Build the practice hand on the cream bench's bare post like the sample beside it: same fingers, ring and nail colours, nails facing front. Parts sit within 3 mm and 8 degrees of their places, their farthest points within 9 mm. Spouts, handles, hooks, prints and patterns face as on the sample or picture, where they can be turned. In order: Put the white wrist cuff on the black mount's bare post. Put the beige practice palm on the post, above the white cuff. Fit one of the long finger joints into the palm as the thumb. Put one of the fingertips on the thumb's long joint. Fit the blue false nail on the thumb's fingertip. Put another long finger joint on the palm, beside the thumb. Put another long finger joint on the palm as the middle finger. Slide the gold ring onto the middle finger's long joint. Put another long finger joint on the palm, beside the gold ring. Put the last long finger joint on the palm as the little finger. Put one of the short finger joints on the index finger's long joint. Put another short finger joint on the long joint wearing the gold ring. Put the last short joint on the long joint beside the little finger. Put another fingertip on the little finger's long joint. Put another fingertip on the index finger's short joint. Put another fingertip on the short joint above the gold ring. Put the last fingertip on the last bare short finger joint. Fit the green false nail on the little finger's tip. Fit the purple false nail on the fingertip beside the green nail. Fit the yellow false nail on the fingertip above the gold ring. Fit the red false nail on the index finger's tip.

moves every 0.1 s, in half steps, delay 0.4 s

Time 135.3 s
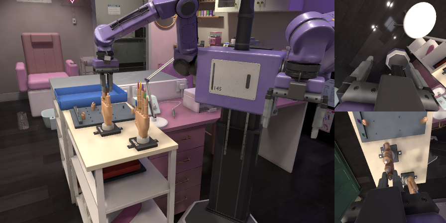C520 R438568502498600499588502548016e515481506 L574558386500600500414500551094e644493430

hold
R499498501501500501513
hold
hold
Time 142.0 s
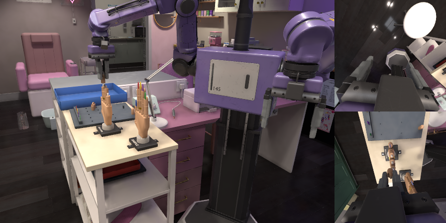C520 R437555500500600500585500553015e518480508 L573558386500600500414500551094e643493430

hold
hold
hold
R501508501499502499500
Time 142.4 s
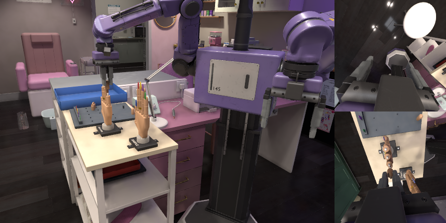C520 R440560497500600500588500548015e520481506 L573558386500600500414500551094e644493430

R500518503
R500526503
R500528503
R501528501
R500528500
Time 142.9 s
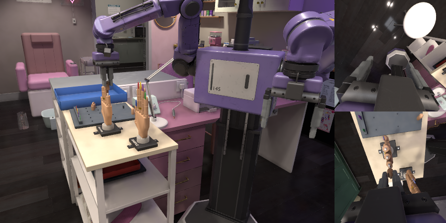C520 R440561497500600500588500548015e520481506 L573558386500600500414500551094e644493430

R500530500
R500538500
R499542499
R499544499
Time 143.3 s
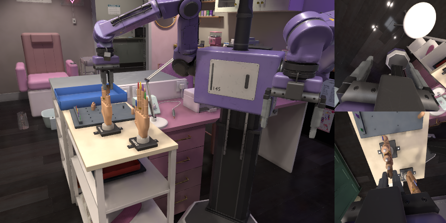C520 R440565497500600500588500547015e519482505 L573558386500600500414500551094e644493430

hold
hold
R497526500
R497516500
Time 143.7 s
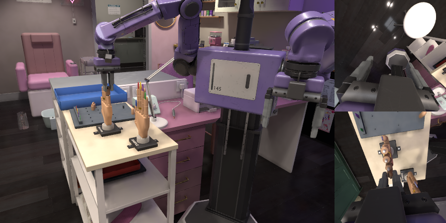C520 R440566497498600499588502547015e518482504 L573558386500600500414500551094e644493430

R497506500
R497498500
R499496501
hold
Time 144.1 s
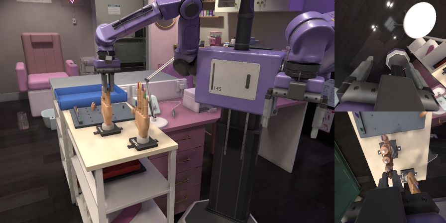C520 R441567497498600499588502547015e518482504 L574558386500600500414500551094e644493430

hold
hold
R500496500500500500514
hold
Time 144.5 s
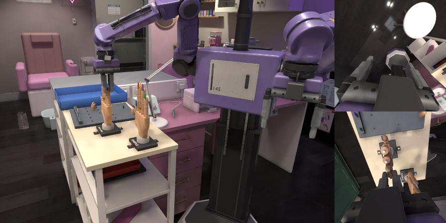C520 R440567497500600500588500547015e518482505 L573558386500600500414500551094e644493430

hold
hold
R500500500
R501486501500494500500
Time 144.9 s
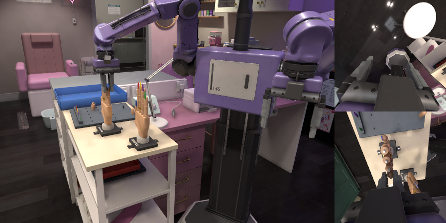C520 R440567497500600499588500547030e518482505 L572558386500600500414500551094e644493430

R503472505500488500500
R508454521500474500500e520488520
R515448543500460500500
R524466575500444500500
R531496597500434500500
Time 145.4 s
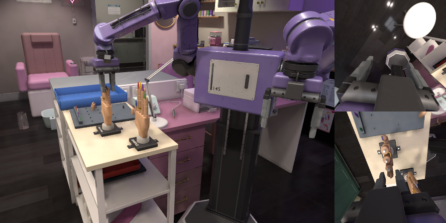C520 R440567497500600499588500548029e518482505 L573558386500600500414500551094e644493430

R536534610501428499500
R538562611501428499500
R536584607501426499500e488484540
R536594604500426500500e478494515
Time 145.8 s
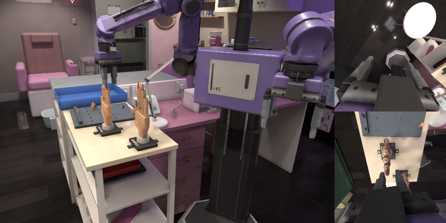C520 R442560503500600499578500563029e522479510 L573558386500600500414500551094e644493430

R534598603501426501500e467502495
R536600604501426501500e454508486
R536600604501426501500e438510488
R534600603503426500500e423512496
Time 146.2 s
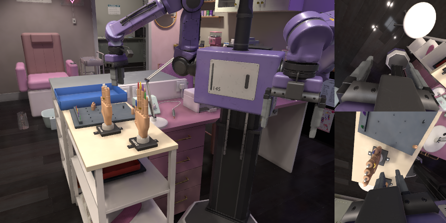C520 R448567520501600499548500588029e523475519 L573558386500600500414500551094e644493430

R531596595503432500500e415514505
R528588583504442501500e413514514
R521572561501458501500e426512517
R514552539501474501500e444510517
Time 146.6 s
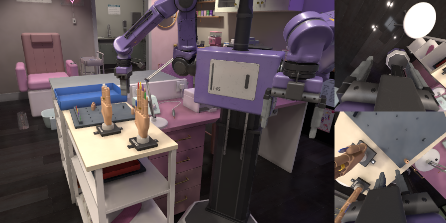C520 R453582536501600499509501600029e516475519 L573558386500600500414500551094e644493430

R507530519e468506512
Re485504505
hold
hold
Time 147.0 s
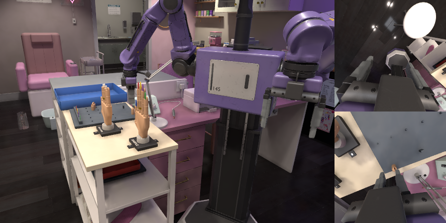C520 R457597549501600500476501597029e503477521 L572558386500600500414500551094e644493430

hold
R499510501501498501500
R499522501
R499540501500496500500
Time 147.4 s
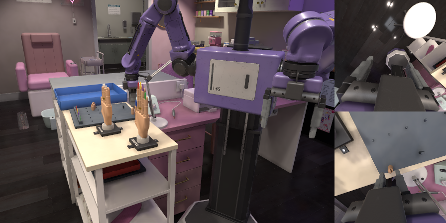C520 R458600552501600500470500595029e499478523 L573558386500600500414500551094e644493430

R499550501
R499548501
R500538500
R500522500
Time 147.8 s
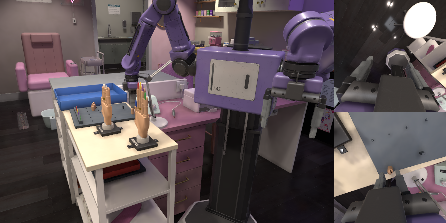C520 R458602552500600500469500595029e498478523 L573558386500600500414500551094e644493430

R500510500501500501470
hold
hold
hold
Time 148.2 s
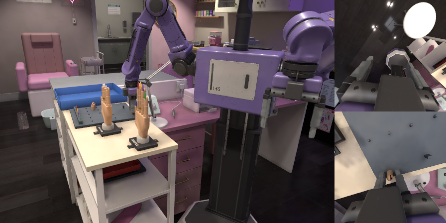C520 R458610552501600500468500595029e490480528 L572558386500600500414500551094e644493430

R500500500
R500492500
R500480497500498500500
R495454490500488500500
R488428481500474500500
R478404467500452500500e589484440
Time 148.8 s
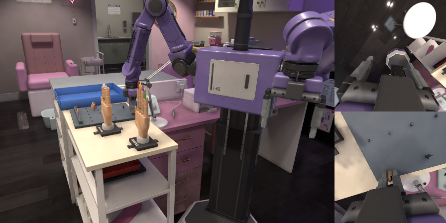C520 R458610552500600501468499595016e489481528 L573558386500600500414500551094e644493430

R469392454500432500500e594494428
R461386441499416499500e591496439
R458386433499406499500
R455384430499402499500
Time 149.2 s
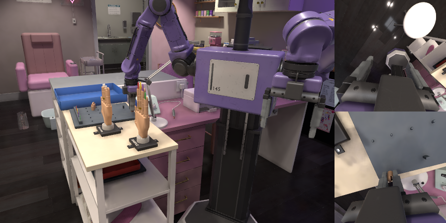C520 R457605551500600501464499593016e495479525 L572558386500600500414500551094e643493430

R455384433500402500500e558490504
R455384433500402500500e546494503
R454386432500402500500e532494509
R452390428500402500500e517496507
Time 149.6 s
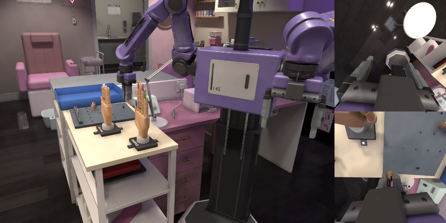C520 R452587542500600500430499571016e510477516 L573558386500600500414500551094e643493430

R449398425500402500500e503498505
R447422421500406500500e482500505
R447450418499412499500e466500508
R453482429499430499500
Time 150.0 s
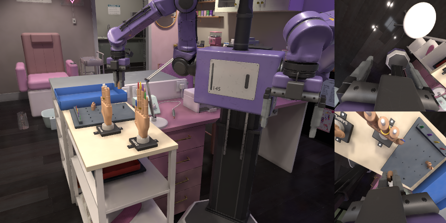C520 R445569532500600500403499525016e518476517 L573558386500600500414500551094e644493430

R464504447499450499500
R478516467499470501500
R489516485499486501500
R497512495
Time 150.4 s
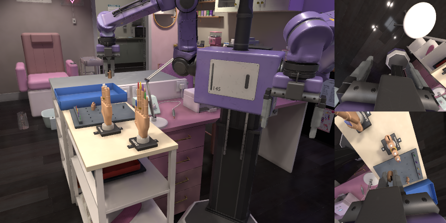C520 R437555520500600501404500474016e517476518 L573558386500600500414500551094e644493430

hold
hold
R500502500
hold
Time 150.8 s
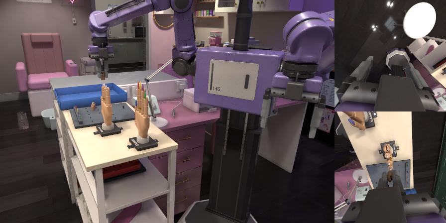C520 R432556513500600500412500453016e512476518 L572558386500600500414500551094e644493430

hold
R501498501
hold
R500496503
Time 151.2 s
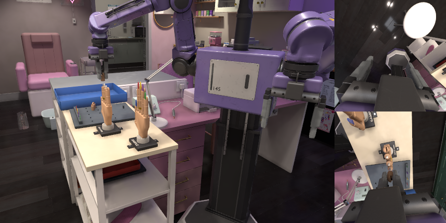C520 R432557512500600500412500452016e512476518 L573558386500600500414500551094e644493430

R500496503
hold
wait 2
R500508497
R500516497501500499500
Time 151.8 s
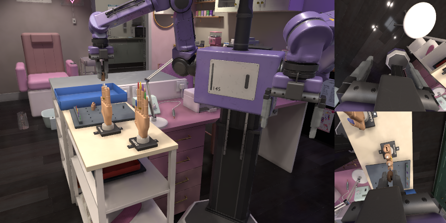C520 R432557513500600500412500452016e512476518 L573558386500600500414500551094e644493430

R500524497
R500526500
R500528500
R500528500
R500530500
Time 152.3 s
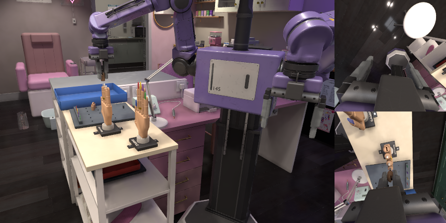C520 R432558513500600500412500452016e511476518 L573558386500600500414500551094e644493430

R500534503
R499538501e488508489
R499540501
R499538501
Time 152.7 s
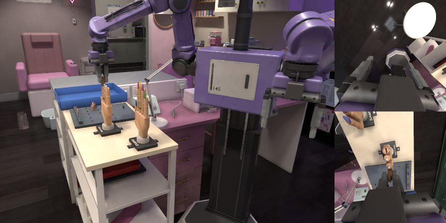C520 R432561512500600501412500453016e510477517 L573558386500600500414500551094e644493430

hold
R497522503
R497512503
R497502503
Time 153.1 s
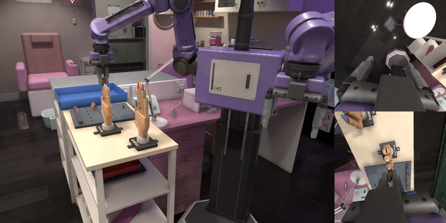C520 R432563513499600500412499452016e509477517 L574558386500600500414500551094e644493430

R499496501
R499494501
hold
hold
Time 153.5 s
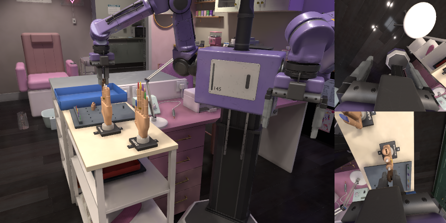C520 R432564513499600500412499452016e509477516 L573558386500600500414500551094e644493430

hold
R501498501500500500500
hold
hold
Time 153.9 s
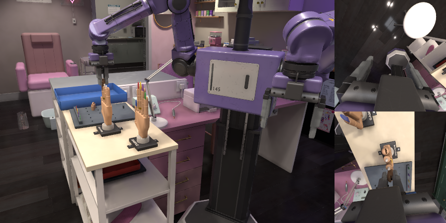C520 R432564513501600500412501452016e509477517 L572558386500600500414500551094e644493430

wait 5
R500500500500500500513
hold
hold
R500494500500506500500
R500482500500518500500
R499464501500538500500
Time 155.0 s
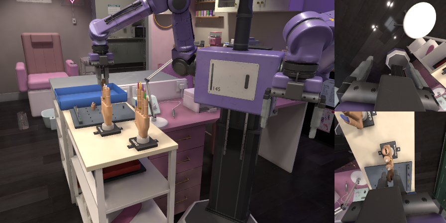C520 R432563513501600500412501452030e509477517 L572558386500600500414500551094e644493430

R499446504500562500500
R495440512500580500500
R489446522500594500500e507508477
R481462539500600500500e493510478
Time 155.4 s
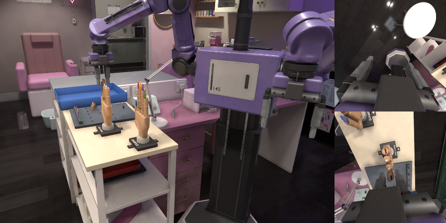C520 R432563513501600500411501455029e510477517 L572558386500600500414500551094e644493430

R472478555500604500500e478512480
R466494566500604500500e465512488
R463506572500604500500e455514490
R464520570501604499500e451518489
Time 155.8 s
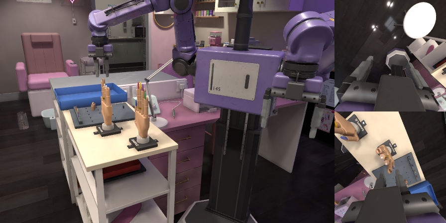C520 R431554514500600500400500492029e512477515 L573558386500600500414500551094e644493430

R467532567500604500500e450522487
R470544561500604500500e448524486
R472550558501604501500e447526485
R472554558501604501500e444528488
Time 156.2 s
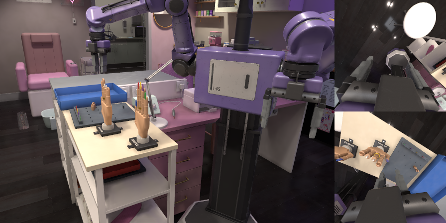C520 R426552523500600499412501547029e508479512 L573558386500600500414500551094e644493430

R472556558503604500500e443532489
R472558558500604500500e442534494
R471558557500604500500e439536497
R471558557500604500500e441536501
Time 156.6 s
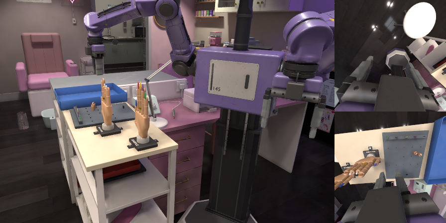C520 R421558533500600499451501587029e499483511 L573558386500600500414500551094e644493430

R471558557501604501500e441538503
R474558557501604501500e441540506
R474558557501604501500e443540510
R474558557500602500500e441542515
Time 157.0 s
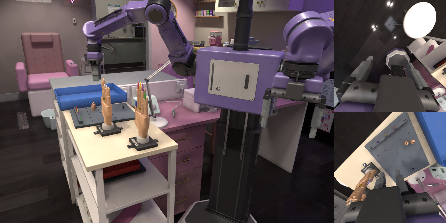C520 R417567542500600499506501600029e490488509 L573558386500600500414500551094e644493430

R472558558500604500500e443544519
R472558558501604501500e443544522
R471558557501604501500e446546524
R472556555501604501500e449546527
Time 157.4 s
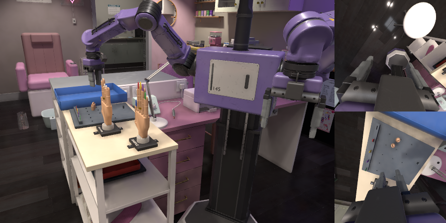C520 R412576551500600500559500581029e480494510 L573558386500600500414500551094e644493430

R474558557501604501500e449548530
R473558554500598503500e454546531
R476558548500588503500e458546529
R482552538499568501500
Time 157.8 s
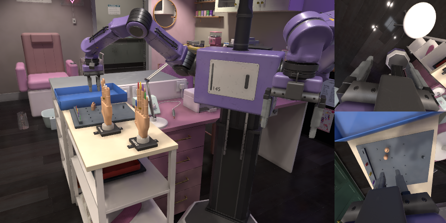C520 R408585560500600500593500536029e471501514 L573558386500600500414500551094e644493430

R489540525500544500500
R494526513500524500500
R498514506
hold
